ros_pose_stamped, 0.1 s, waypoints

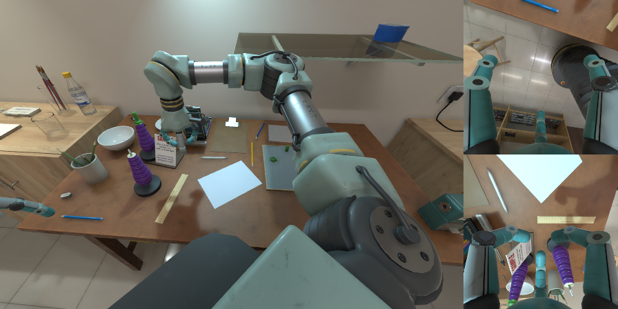R 527 -222 166, 1 0 -100, -11 99 0, 37, tips 0 -26 133, 23 13 133, -22 13 133. L 480 200 210, 0 0 -100, 0 -100 0, 142, tips 0 82 147, 71 -41 147, -71 -41 147. Base. Head -41 43. Camera 89 -55 547, 55 -48 -69, -66 -75 0
right_pose: {position: {x: 0.5269, y: -0.2221, z: 0.1664}, orientation: {x: -0.053, y: 0.999, z: 0.001, w: 0.004}}
right_gripper: {position: 0.0365}
right_thumb: {thumb_x: 0.0000, thumb_y: -0.0263, thumb_z: 0.1326}
right_index: {index_x: 0.0228, index_y: 0.0132, index_z: 0.1328}
right_middle: {middle_x: -0.0225, middle_y: 0.0133, middle_z: 0.1328}
left_pose: {position: {x: 0.4796, y: 0.2002, z: 0.2103}, orientation: {x: 1.000, y: 0.000, z: -0.001, w: 0.000}}
left_gripper: {position: 0.1421}
left_thumb: {thumb_x: 0.0000, thumb_y: 0.0820, thumb_z: 0.1466}
left_index: {index_x: 0.0711, index_y: -0.0410, index_z: 0.1465}
left_middle: {middle_x: -0.0711, middle_y: -0.0410, middle_z: 0.1465}
base: {forward: 0.0000, left: 0.0000, turn_left: 0.000}
head: {pan: -0.719, tilt: 0.751}

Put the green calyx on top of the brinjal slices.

right_pose: {position: {x: 0.5013, y: -0.2636, z: 0.1477}, orientation: {x: -0.031, y: 1.000, z: -0.001, w: 0.002}}
right_gripper: {position: 0.0361}
right_thumb: {thumb_x: 0.0000, thumb_y: -0.0261, thumb_z: 0.1326}
right_index: {index_x: 0.0229, index_y: 0.0127, index_z: 0.1331}
right_middle: {middle_x: -0.0218, middle_y: 0.0128, middle_z: 0.1325}
left_pose: {position: {x: 0.4794, y: 0.2001, z: 0.2105}, orientation: {x: 1.000, y: 0.000, z: 0.000, w: 0.000}}
base: {forward: 0.0000, left: 0.0001, turn_left: 0.000}
head: {pan: -0.714, tilt: 0.751}
